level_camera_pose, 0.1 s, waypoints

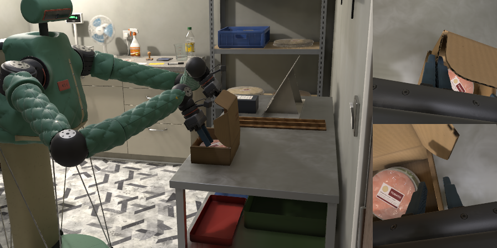R 65 571 1630, 47 87 -16, -27 -2 -96, 30. L 158 481 1834, 62 78 -11, -17 0 -99, 2. Base. Camera 666, -1 29 96, 100 4 0
R516643657547587484473498404030 L539620708562578489483500401002 B500500500

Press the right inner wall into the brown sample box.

R517643659545586475473486405000 L540620709562578489483499402000
